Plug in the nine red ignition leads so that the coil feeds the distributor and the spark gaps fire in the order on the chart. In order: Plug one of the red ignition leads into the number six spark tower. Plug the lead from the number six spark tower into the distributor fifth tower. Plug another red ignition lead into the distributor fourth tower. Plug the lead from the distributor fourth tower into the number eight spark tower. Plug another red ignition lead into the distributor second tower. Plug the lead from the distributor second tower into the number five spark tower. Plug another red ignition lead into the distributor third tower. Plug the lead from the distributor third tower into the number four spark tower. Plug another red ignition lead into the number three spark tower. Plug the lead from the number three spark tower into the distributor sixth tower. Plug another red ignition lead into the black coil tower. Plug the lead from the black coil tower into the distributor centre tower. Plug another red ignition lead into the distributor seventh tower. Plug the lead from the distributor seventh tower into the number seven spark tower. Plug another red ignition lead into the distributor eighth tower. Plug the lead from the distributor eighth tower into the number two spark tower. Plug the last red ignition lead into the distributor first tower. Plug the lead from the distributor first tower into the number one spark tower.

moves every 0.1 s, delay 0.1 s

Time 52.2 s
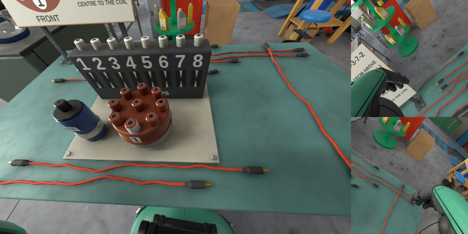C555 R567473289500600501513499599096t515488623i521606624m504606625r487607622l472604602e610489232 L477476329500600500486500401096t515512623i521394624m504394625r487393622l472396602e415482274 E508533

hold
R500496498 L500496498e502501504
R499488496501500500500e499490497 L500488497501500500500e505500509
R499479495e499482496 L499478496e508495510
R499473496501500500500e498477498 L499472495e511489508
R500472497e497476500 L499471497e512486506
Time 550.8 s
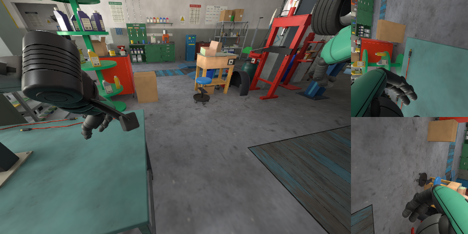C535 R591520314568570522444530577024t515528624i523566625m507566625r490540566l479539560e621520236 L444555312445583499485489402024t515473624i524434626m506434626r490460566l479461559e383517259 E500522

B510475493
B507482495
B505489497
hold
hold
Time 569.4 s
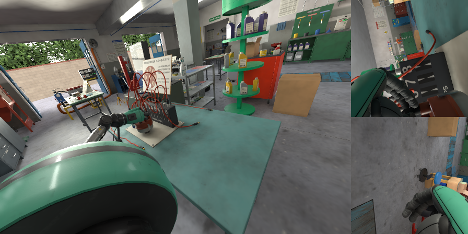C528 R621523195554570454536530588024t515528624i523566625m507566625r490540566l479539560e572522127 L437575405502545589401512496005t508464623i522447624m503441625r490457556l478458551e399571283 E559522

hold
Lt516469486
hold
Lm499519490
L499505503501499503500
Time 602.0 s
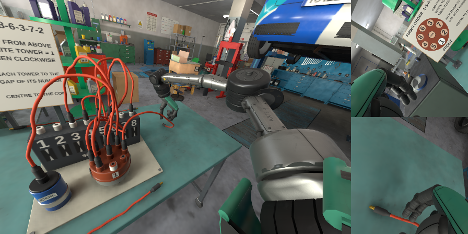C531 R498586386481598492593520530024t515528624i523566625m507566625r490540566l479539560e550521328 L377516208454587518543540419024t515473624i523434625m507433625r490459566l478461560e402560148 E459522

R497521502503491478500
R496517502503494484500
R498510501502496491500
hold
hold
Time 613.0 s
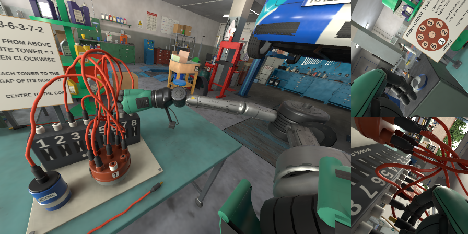C531 R456553352426524563436504423010t515533624i523559625m507558625r490543556l478542551e587534318 L377516208454587518543540419024t515473624i523434625m507433625r490459566l478461560e402560148 E459522

Ri499491497
Rt501523491m499490495
Rm499489495
hold
Rt502524491
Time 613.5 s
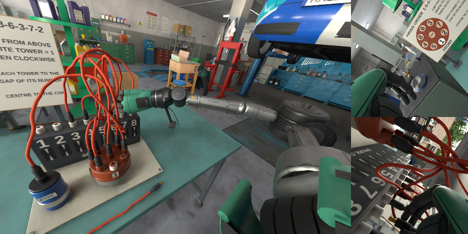C531 R456553352426524563436504423010t515533624i523559625m506558625r490543556l478542551e587534318 L377516208454587518543540419024t515473624i523434625m507433625r490459566l478461560e402560148 E459522

Rt502524490i498490496m500488494
Rt502525490
hold
hold
hold
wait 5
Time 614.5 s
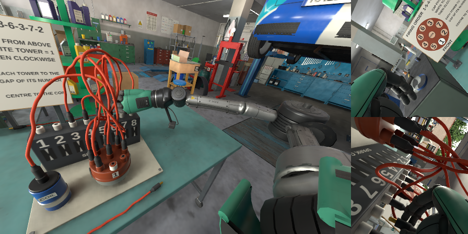C531 R456553352426524563436504423010t514533624i523558625m506558625r490543556l478542551e587534318 L377516208454587518543540419024t515473624i523434625m507433625r490459566l478461560e402560148 E459522

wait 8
R499503501498500496500
R499507502497500493500
R499506502498500495500
R500504500
R500502500
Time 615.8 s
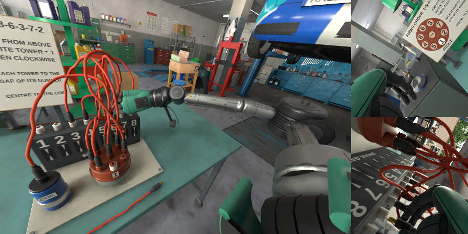C531 R456556352428531562437506423010t514533624i523558625m506558625r490543556l478542551e585533319 L377516208454587518543540419024t515473624i523434625m507433625r490459566l478461560e402560148 E459522

R501503500
R500504500
R500505499
hold
hold
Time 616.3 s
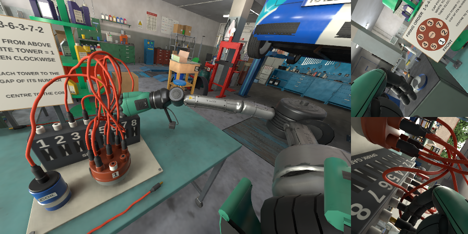C531 R456557352428531562437506423010t514533624i523559625m506558625r490543556l478542551e585533319 L377516208454587518543540419024t515473624i523434625m507433625r490459566l478461560e402560148 E459522

R500502501
hold
Rt503529487i499489496m500486493
R500504501498500500500t504532485i498487495m499485492
R500506502497500499500
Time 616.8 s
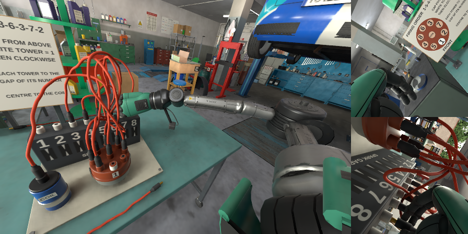C531 R456558352428531562437506423010t514533624i523558625m506558625r490543556l478542551e585533319 L377516208454587518543540419024t515473624i523434625m507433625r490459566l478461560e402560148 E459522

R500508502495500499500i498487495
R500508502495500499500m500484492
R500507501496500499500
hold
Rm502483491
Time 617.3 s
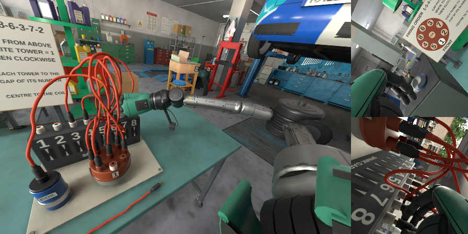C531 R456559353428535560437501423009t512534624i523558625m503558625r490543556l478542551e585534320 L377516208454587518543540419024t515473624i523434625m507433625r490459566l478461560e402560148 E459522

hold
hold
R499506502498500499500m505482491
R499508502496500499500
R499510502495500499500
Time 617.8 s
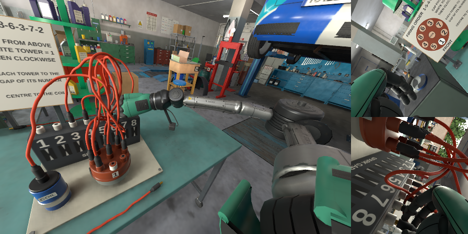C531 R456560353428535559437500423009t511534624i523558624m501558625r490543556l478542551e585534320 L377516208454587518543540419024t515473624i523434625m507433625r490459566l478461560e402560148 E459522

R500512503495500498500t507531486i498487495m501483491
R500512503496500498500
Rt509531486
Rt509532485m496484492
hold
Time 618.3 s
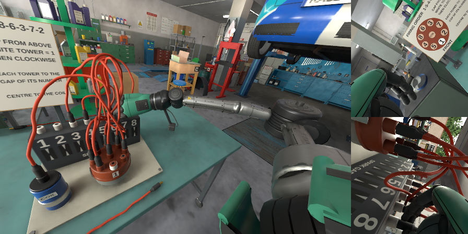C531 R456561353428539557437496423009t511534624i523557624m510558625r490543556l478542551e584534320 L377516208454587519543540419024t515473624i523434625m507433625r490459566l478461560e402560148 E459522

R500508503500500499500t510532485
R499505502503500499500t511531485m498483491
R499502501506500500500
R499500500508500500500
R500498500509500500500
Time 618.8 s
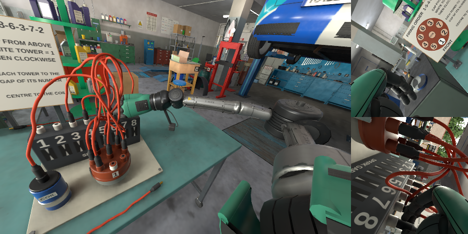C531 R456561353428536559437499423009t512534624i523557624m509558625r490543556l478542551e585534320 L377516208454587518543540419024t515473624i523434625m507433625r490459566l478461560e402560148 E459522

Rt509533485
hold
hold
Rt504517494i499493498m497491496
Rt499500500i500499500m500499500
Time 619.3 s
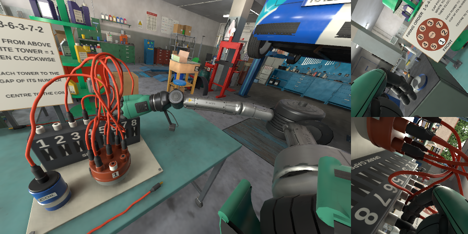C531 R456560352428532561437505423009t515534624i523558625m510558625r490543556l478542551e585534319 L377516208454587518543540419024t515473624i523434625m507433625r490459566l478461560e402559148 E459522

Rt500499500i500501500m500501500
Rt500499500i500502500m501502500
Rt500499499m500502499
Rt500498499i499502499m501502499
Rt499496500i499505500m500505500r500499504l500499503
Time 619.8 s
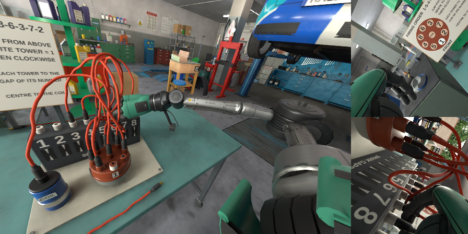C531 R456560352428532561437505423014t515531624i524561625m510561625r490543556l478542551e585534319 L377516208454587518543540419024t515473624i523434625m507433625r490459566l478461560e402559148 E459522

R500500500i500507500m498504500
R503499497500501503500t499496501i500504501r500498507l501498506
R508497491500502507500t499496501i500500501m497500500l500499504
R516495486500504510500t500498500m498500500r500501503l500500503
R524493484500507512500t500501500r500500502l500500502
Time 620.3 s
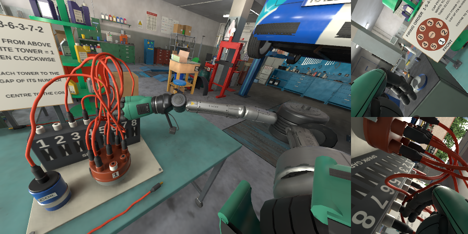C531 R458559350427527563435501424023t514527625i523566626m508565625r490541563l478540557e588535317 L377516208454587518543540419024t515473624i523434625m507433625r490459566l478461560e402559148 E459522

R527492484499508509500t501500500i500501500m499502500r500500502
R525493486498506504500r500499503
R520494489498503499500r500499501l501500501
R515496492497500494500r500499501
R510495496497497490500
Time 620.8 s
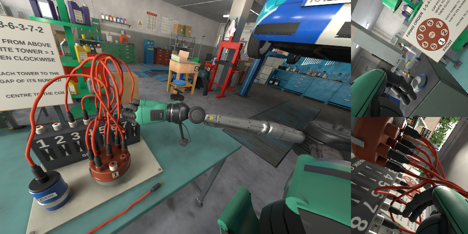C531 R471556343432522569428494431024t515527624i523566626m506567625r490540566l479540559e601541306 L377516208454587518543540419024t515473624i523434625m507433625r490459566l478461560e402560148 E459522

R505493500497495486500
R502492504498493485500l500499501
R500489507498492486500
R503486508498492488500
R509484509498494492500
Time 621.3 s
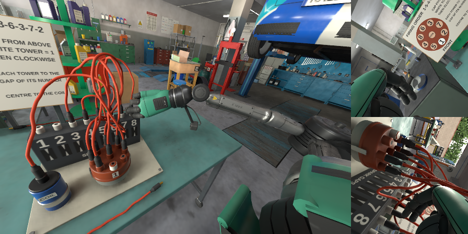C531 R473553344432540562435506424024t515527624i523566626m506567625r490540566l479539560e599539308 L377516208454587518543540419024t515473624i523434625m507433625r490459566l478461560e402560148 E459522

R518483507500496497500
R530484503502498504500
R535486499503501509500e526516468
R530491496504503510500e524518467
R520496496504503508500e515516474
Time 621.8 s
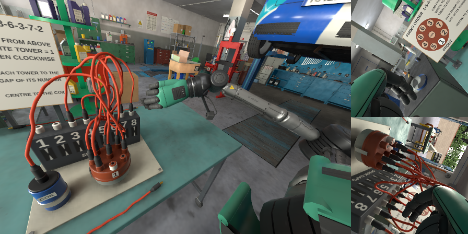C531 R486544345429538559439507421024t515527624i523566626m506567625r490540566l479539560e604541302 L377515208454587518543540419024t515473624i523434625m507433625r490459566l478461560e402559148 E459522

R509498498502502505500
hold
hold
hold
B500499500
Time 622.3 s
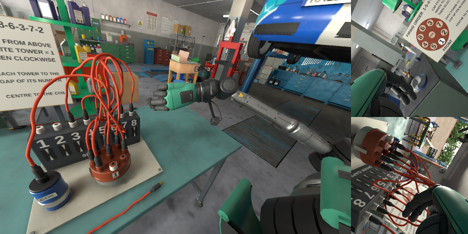C531 R490543345428532562436505423024t515527624i523566626m506567625r490540566l479539560e608546295 L377516208454587518543540419024t515473624i523434625m507433625r490459566l478461560e402560148 E459522

B500495499
B499489498
B498483496
B498476495
B497470494
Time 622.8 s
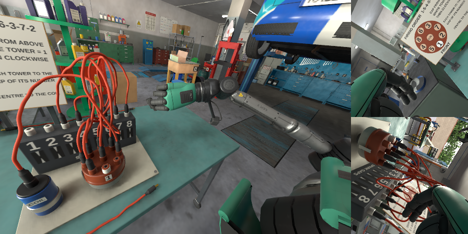C531 R490543345428532562436505423024t515527624i523566626m506567625r490540566l479539560e609546295 L377516208454587518543540419024t515473624i523434625m507433625r490459566l478461560e402560148 E459522

B497464493
B496459492
B496453491
B495449490
B495446489
